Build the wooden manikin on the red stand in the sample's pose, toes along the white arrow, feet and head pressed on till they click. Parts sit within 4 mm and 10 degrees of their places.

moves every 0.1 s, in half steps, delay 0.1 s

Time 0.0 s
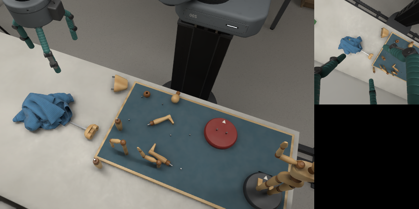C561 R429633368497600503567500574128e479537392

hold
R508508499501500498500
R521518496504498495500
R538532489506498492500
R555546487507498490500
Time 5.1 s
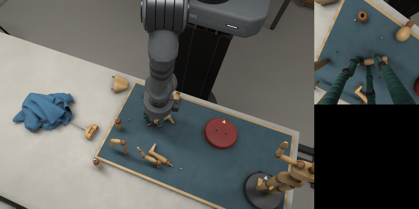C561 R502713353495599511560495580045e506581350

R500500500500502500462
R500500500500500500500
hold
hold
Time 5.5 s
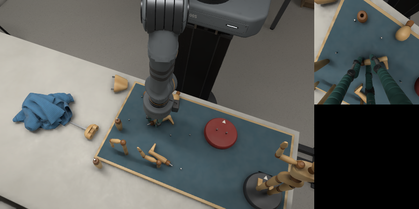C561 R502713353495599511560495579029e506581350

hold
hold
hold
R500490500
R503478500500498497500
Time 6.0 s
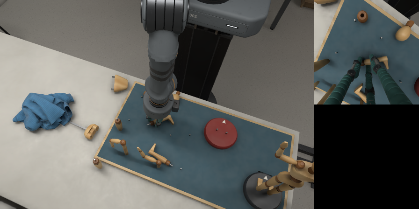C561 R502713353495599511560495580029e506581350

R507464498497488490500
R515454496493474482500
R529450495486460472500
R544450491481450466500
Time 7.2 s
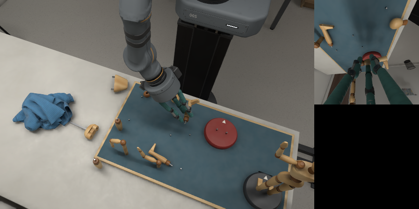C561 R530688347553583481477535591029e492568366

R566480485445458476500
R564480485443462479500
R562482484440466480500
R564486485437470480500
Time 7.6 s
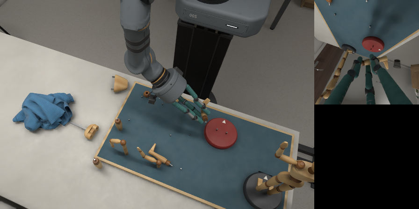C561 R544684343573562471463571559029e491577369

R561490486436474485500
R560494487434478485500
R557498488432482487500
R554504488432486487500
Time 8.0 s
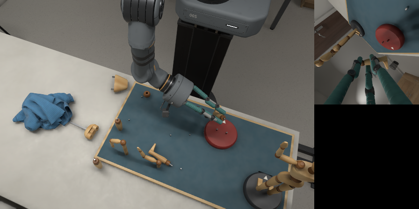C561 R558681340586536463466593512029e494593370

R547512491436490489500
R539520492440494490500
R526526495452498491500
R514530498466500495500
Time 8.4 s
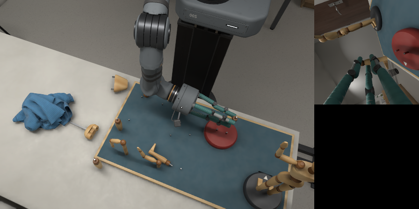C561 R567684338591510459475591466029e499615371

R504530501482502497500e508556529
R502528501e505534526
R500520503
R498512499
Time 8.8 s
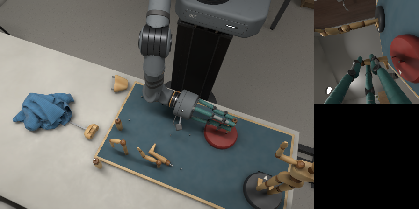C561 R568690338591502458477587456029e501629375

R500506497
hold
hold
hold
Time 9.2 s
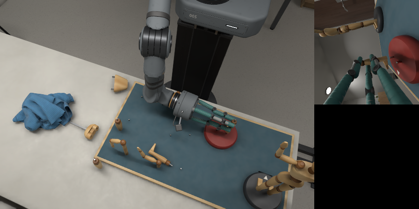C561 R568691338590503457477587456029e502630376

R500508500499504502500
R502512501496508502500
R502512504
R500510503500502500500
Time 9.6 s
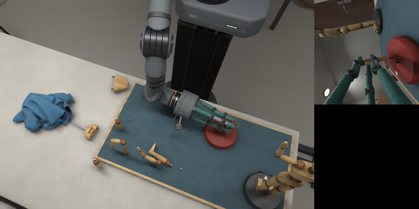C561 R568693338589503454475586456029e503631376

R500510500
R498508499
R500506500
hold
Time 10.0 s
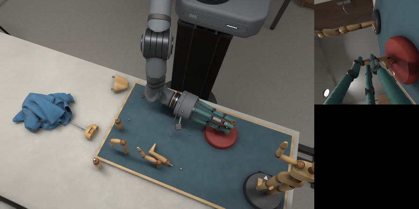C561 R568695338589503454475586456029e503634377

hold
hold
R498508499
R498514499
R500516500500500503500
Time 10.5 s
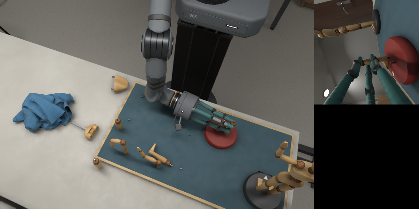C561 R568695338589503454474586456029e503635377

R500514500502502507500
R501516498504502508500
R500518500
R500518500502500507500
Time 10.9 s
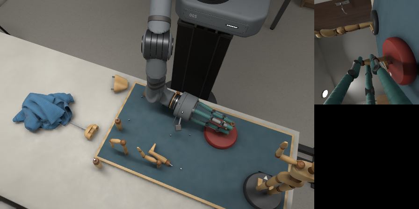C561 R568697338589504454473586456029e503635377

R500516500
R500510500500500503500
R500504500500500500500
R500502500
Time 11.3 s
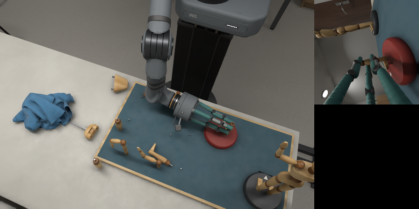C561 R568697338589504454474586456029e503636377

R500502500500502500500
hold
hold
hold
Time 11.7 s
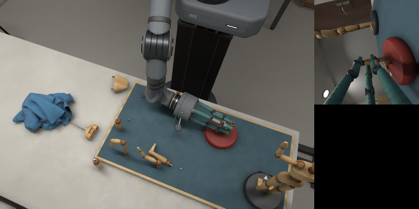C561 R568697338589503454474586456029e503636377

R500502500500500500515
hold
R500500500
hold
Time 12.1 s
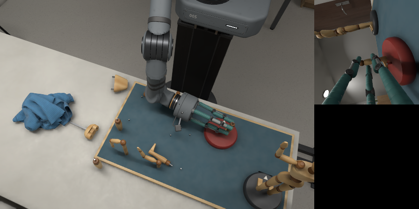C561 R568697338589503454474586457040e503636377

hold
hold
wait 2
R491500506
R480500510
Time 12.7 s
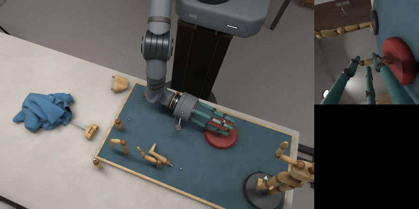C561 R568697338589503454474586456044e503636377

R462498514502500507500
R446496512505502516500
R432492501509504527500
R421490488513504535489
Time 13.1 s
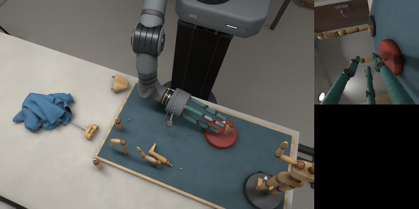C561 R559697341587512453466585459044e496631379

R417488477517504540500
R417486470517504543479
R416486462516504545500
R417488457518504546482
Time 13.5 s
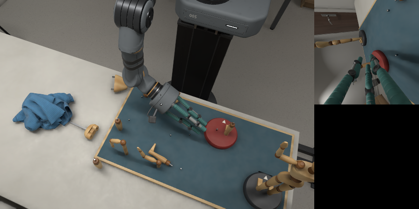C561 R541694335577542453441575470023e487607379

R421490452519502547500
R423492449521502548482e518412483
R424498448521504548500
R426504449521504548500
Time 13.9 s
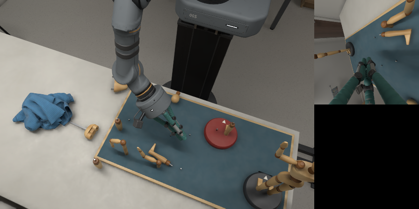C561 R524692326557572459418553480002e488586377

R433514452519502547500
R444524455519502544500
R461532468515502536500
R476536479511502526500
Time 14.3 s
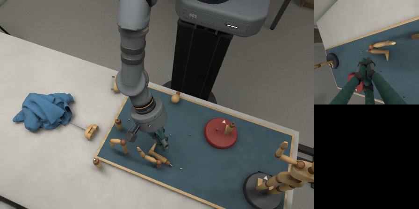C561 R510695316530591470405527486002e493576366

R489534492506502515500
R498530496
R501520498
R500512500
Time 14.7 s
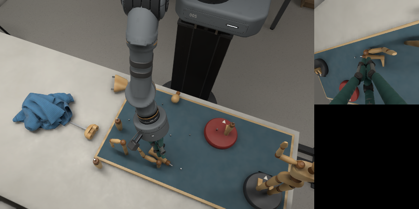C561 R508703315521594474402518488002e496579358

hold
hold
hold
R500516500499500502500
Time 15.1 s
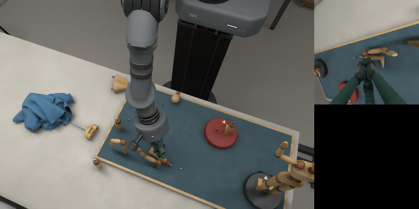C561 R508703314521594473402518488002e496580359

R500532500
R500534500
R500526500
R500518500
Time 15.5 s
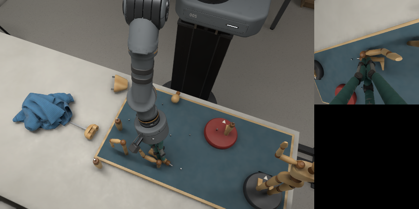C561 R508709315520594473402518488002e496585359

R500512500
hold
R500506503
R505506506500502500500
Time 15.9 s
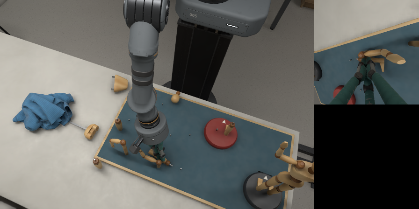C561 R508711314520594473402517488002e496588359

R509506514
R514506521
R516506525
R515508524
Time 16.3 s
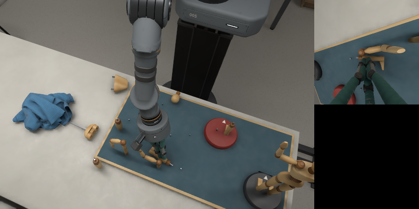C561 R510711317519594472402517488002e498588362

R511506518
R508504513
hold
R501494498
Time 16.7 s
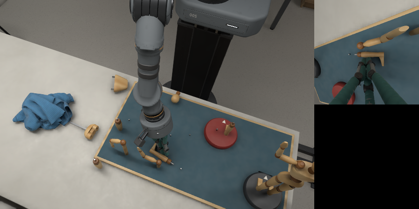C561 R511712320520594472402517489002e499588364

R500486500
R500480500
R500478500
R503476500504502505500
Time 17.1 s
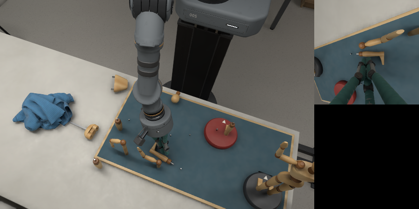C561 R511709320520594472402517488002e499586364

R504472498508506509515
R505478496513510512500
R508484493514512515529
R508490493514512515500
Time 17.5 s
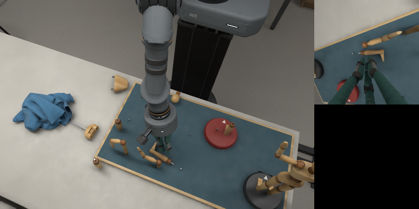C561 R512703319512597477401511494014e503578360

R506494495514510515526
R505498496511510516500
R506502495511510516500
R505506496510510513500
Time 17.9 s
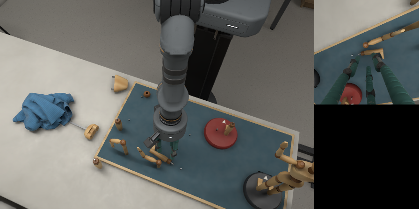C561 R513702318500599485400500503044e512573348

R504512495509508512500
R500518497
R498520499
R497516500
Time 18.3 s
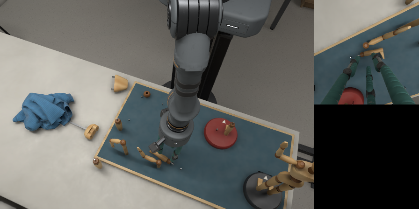C561 R514705317493599490400493507044e518574339

R498510499
hold
hold
hold
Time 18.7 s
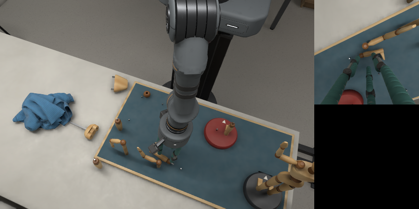C561 R514707317493599490400493507044e518576339

R500500500
R500500497500500503493
R495502486498502513500
R491504476495502524500
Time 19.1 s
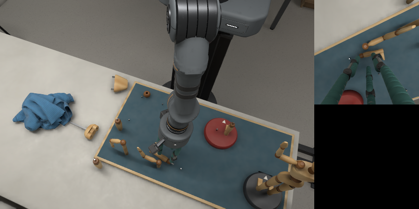C561 R513707317491599490401491507041e518576339

R493510480
R496516492498500506500
R492522497
R494524498
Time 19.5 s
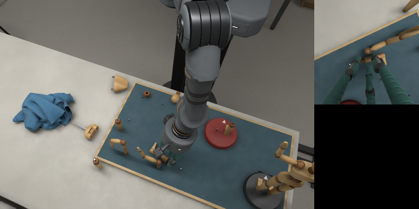C561 R512710313481597488402482508037e524580337

R498518496
R500512497
hold
hold
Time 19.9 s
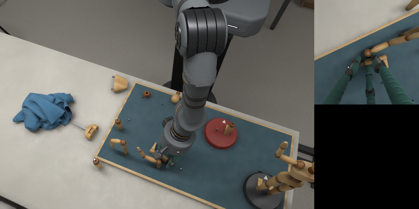C561 R511713313481597487402482508037e523584337

R499500502500500500463
hold
R500502500
hold
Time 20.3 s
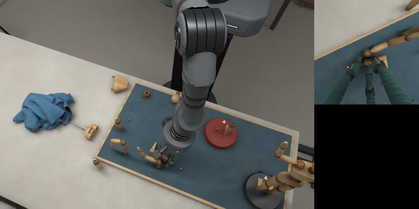C561 R511713313481597487402482508031e523584337

hold
hold
hold
hold
hold
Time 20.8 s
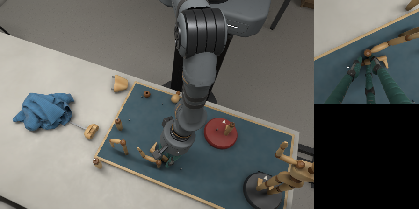C561 R511713313481597487402482508029e523584337

hold
R500492500
R499480502
R497468510502498494500
R499460522504496488500
R507448538505490474500
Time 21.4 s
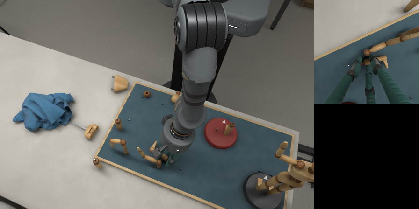C561 R511709314483598488402484507029e522580338

R521438551506484459500
R538438556503478450500
R554446551500476447500
R566454542494476448500
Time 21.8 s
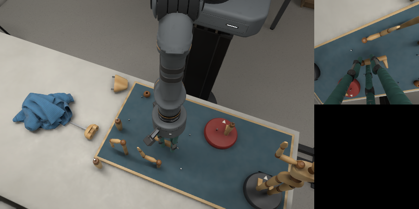C561 R516697323510599490401510496029e509566346

R571460536488478446500
R573464533485480444500
R573466530483486442500
R574472525482492444500
